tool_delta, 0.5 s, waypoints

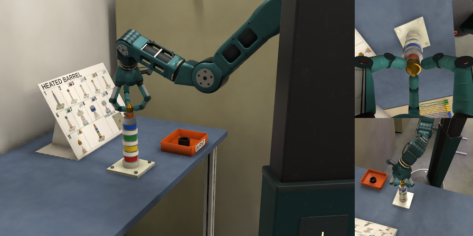R -155 444 1394, 0 100 -1, 24 -1 -97, 28, tips 0 -23 135, 19 11 135, -19 11 135. Base. Camera 652, 0 32 95, 100 0 0

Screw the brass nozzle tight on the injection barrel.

R500499501501500428502t500500501i501500501m500500501 B500500500
